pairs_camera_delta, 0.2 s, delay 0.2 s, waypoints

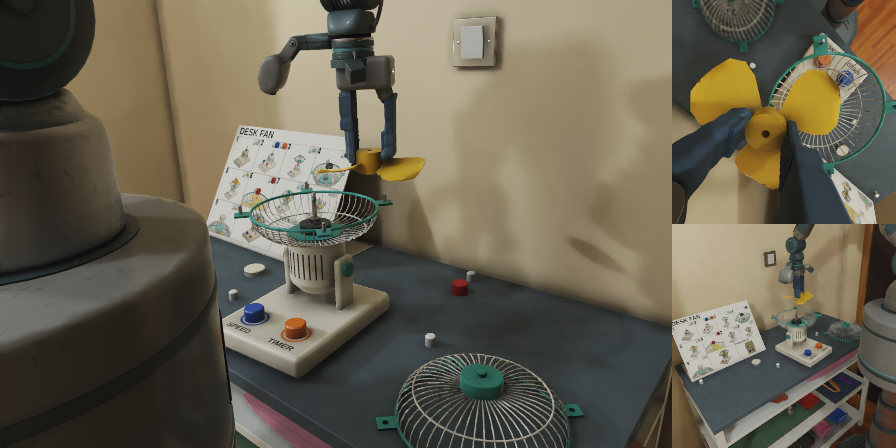R 34 -112 831, 6 94 32, -96 -4 29, 40. Base. Camera 464, -4 -94 -33

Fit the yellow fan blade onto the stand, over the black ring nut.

position x=-89 y=-1 z=+31 rotation rx=-0.2 ry=-0.5 rz=+0.3 grip=-10 | base forward=+1 left=+0 turn_left=+0.0
